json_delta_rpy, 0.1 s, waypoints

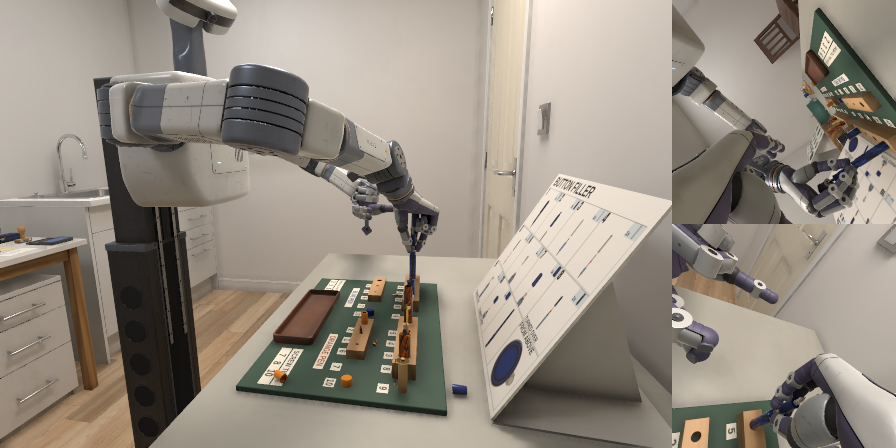R 545 28 909, 3 5 -100, 57 82 6, 1, tips 15 38 124, 23 54 125, 6 53 124, -10 42 58, -21 41 52. L 476 111 974, 76 -65 0, 65 76 0, 96, tips 15 12 123, 23 -106 124, 6 -106 125, -10 -40 66, -21 -39 60. Base. Camera 570 -825 1121, -22 96 -18, 97 22 -3

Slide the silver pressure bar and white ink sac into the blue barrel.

{"right": {"position": {"x": -0.9, "y": -0.3, "z": -1.9}, "rotation": {"roll": -0.1, "pitch": -0.4, "yaw": 0.0}, "thumb": {"thumb_x": 0.0, "thumb_y": 1.0, "thumb_z": 0.0}, "index": {"index_x": 0.0, "index_y": -1.0, "index_z": 0.0}, "middle": {"middle_x": 0.0, "middle_y": 0.0, "middle_z": 1.0}, "ring": {"ring_x": -0.3, "ring_y": 0.7, "ring_z": -0.1}, "little": {"little_x": 0.0, "little_y": 0.0, "little_z": 1.0}}, "left": {"position": {"x": 0.5, "y": -0.2, "z": 0.8}, "rotation": {"roll": -0.2, "pitch": 0.1, "yaw": 0.3}, "thumb": {"thumb_x": 0.0, "thumb_y": -0.3, "thumb_z": 0.1}, "index": {"index_x": 0.1, "index_y": 0.0, "index_z": 0.0}, "middle": {"middle_x": 0.1, "middle_y": 0.0, "middle_z": 0.0}, "ring": {"ring_x": 0.0, "ring_y": 0.3, "ring_z": 1.0}, "little": {"little_x": 0.6, "little_y": 0.2, "little_z": 0.9}}, "base": {"forward": 0.0, "left": 0.3, "turn_left": 0.0}}
